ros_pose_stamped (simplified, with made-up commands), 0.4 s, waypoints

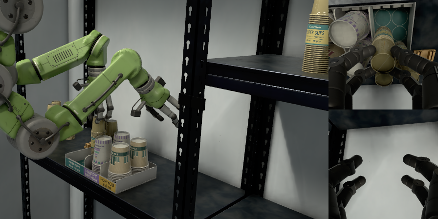R 567 -271 905, 71 -11 -69, 15 99 0, 60, tips 19 -38 147, 18 38 147, -18 38 147, -18 -38 147. L 498 -7 855, 4 -1 -100, 15 99 -1, 20, tips 19 18 146, 18 -18 146, -18 -18 146, -18 17 146. Base. Camera -327 -954 1215, 76 60 -25, 63 -77 5
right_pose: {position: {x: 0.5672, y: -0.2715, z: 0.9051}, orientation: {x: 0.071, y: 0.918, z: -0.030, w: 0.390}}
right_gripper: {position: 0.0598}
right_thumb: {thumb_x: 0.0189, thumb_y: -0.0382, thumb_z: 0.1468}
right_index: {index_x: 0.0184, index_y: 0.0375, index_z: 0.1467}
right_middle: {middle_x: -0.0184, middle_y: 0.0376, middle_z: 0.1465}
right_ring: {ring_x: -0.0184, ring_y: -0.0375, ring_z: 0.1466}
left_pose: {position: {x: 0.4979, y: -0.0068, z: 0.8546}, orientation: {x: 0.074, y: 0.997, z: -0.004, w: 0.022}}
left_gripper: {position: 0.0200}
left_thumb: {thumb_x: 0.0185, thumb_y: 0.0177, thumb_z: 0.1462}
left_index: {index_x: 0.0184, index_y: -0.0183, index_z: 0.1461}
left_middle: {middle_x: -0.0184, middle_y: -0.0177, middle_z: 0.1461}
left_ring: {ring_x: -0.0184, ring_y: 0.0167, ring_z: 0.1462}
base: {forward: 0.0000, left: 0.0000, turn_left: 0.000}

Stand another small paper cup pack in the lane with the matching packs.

right_pose: {position: {x: 0.5671, y: -0.2708, z: 0.9049}, orientation: {x: 0.071, y: 0.918, z: -0.030, w: 0.390}}
right_gripper: {position: 0.0601}
right_thumb: {thumb_x: 0.0189, thumb_y: -0.0384, thumb_z: 0.1468}
right_index: {index_x: 0.0184, index_y: 0.0379, index_z: 0.1468}
right_middle: {middle_x: -0.0184, middle_y: 0.0379, middle_z: 0.1465}
left_pose: {position: {x: 0.5046, y: -0.0082, z: 0.8320}, orientation: {x: 0.074, y: 0.997, z: -0.005, w: 0.024}}
left_gripper: {position: 0.0050}
left_thumb: {thumb_x: 0.0184, thumb_y: 0.0145, thumb_z: 0.1451}
left_index: {index_x: 0.0184, index_y: -0.0127, index_z: 0.1442}
left_middle: {middle_x: -0.0184, middle_y: -0.0121, middle_z: 0.1442}
left_ring: {ring_x: -0.0184, ring_y: 0.0108, ring_z: 0.1442}
base: {forward: 0.0000, left: -0.0007, turn_left: 0.000}
